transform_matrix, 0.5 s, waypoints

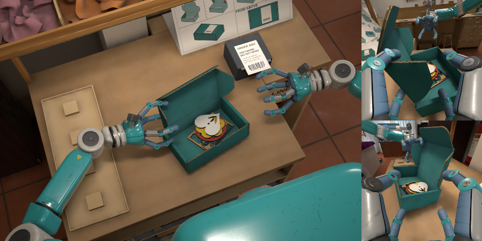R 439 -169 142, 16 97 -18, 67 -24 -70, 92, tips 0 -53 123, 52 0 123, 0 52 123, -53 0 123. L 449 117 142, 6 -98 -19, -75 -17 64, 93, tips 0 53 123, 53 0 123, 0 -53 124, -53 0 123. Base. Camera -56 225 1168, 43 -13 -89, -33 -94 -2
right matrix: 0.725 0.671 0.157 0.439 0.010 -0.238 0.971 -0.169 0.689 -0.702 -0.179 0.142; gripper: 0.092; thumb: 0.000 -0.053 0.123; index: 0.052 0.000 0.123; middle: 0.000 0.052 0.123; ring: -0.053 0.000 0.123
left matrix: 0.661 -0.749 0.057 0.449 -0.109 -0.172 -0.979 0.117 0.743 0.640 -0.195 0.142; gripper: 0.093; thumb: 0.000 0.053 0.123; index: 0.053 0.000 0.123; middle: 0.000 -0.053 0.124; ring: -0.053 0.000 0.123
base: 0.000 0.000 0.000

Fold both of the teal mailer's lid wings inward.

right thumb: 0.000 -0.054 0.123; index: 0.053 0.000 0.123; middle: 0.000 0.053 0.123; ring: -0.052 0.000 0.123
left matrix: 0.511 -0.854 0.097 0.427 -0.142 -0.196 -0.970 0.112 0.848 0.482 -0.222 0.138; index: 0.052 0.000 0.123; middle: 0.000 -0.052 0.123
